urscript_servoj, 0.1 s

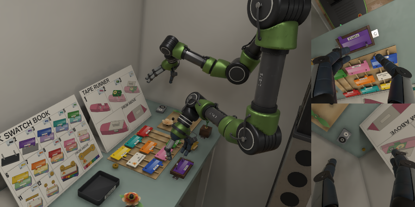R joints -2 15 88 -35 -103 -53, 617 -268 1032, 43 -4 -90, 53 82 22, 126, tips 0 -75 146, 12 74 147, -12 74 147. L joints -39 -14 100 -39 -94 -78, 333 107 900, 0 -1 -100, 45 89 -1, 59, tips 0 38 145, 12 -38 146, -12 -38 146. Torso joints 816. Base. Camera -7 1119 1675, 37 -81 -46, -88 -46 9
servoj([-0.0417, 0.2626, 1.5439, -0.6097, -1.7943, -0.9200]) # right
rq_move(0) # right
set_thumb([0.000, -0.075, 0.146]) # right
set_index([0.012, 0.074, 0.147]) # right
set_middle([-0.012, 0.074, 0.147]) # right
servoj([-0.6723, -0.2530, 1.7531, -0.6757, -1.6438, -1.3682]) # left
rq_move(135) # left
set_thumb([0.000, 0.038, 0.145]) # left
set_index([0.012, -0.038, 0.146]) # left
set_middle([-0.012, -0.038, 0.146]) # left
set_torso([0.816])
set_base([0.000, 0.000, 0.0000])

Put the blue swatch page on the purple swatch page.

servoj([-0.5271, -0.3082, 1.7965, -0.6647, -1.2105, -1.8836]) # left
rq_move(147) # left
set_thumb([0.000, 0.034, 0.145]) # left
set_index([0.012, -0.036, 0.146]) # left
set_middle([-0.012, -0.036, 0.146]) # left
set_base([0.000, 0.000, 0.0001])
